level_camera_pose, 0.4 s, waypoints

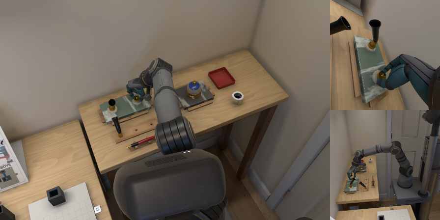R -123 901 735, 1 100 0, -87 1 49, 9, tips 12 24 104, 13 55 105, 5 37 58. Base. Camera 941, -1 80 60, 100 2 0
R469725434501600500413501549009t500500500i500500500m500500500 B500500500

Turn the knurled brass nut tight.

R469725433500600500498500600000t502509498i501489497m500500497
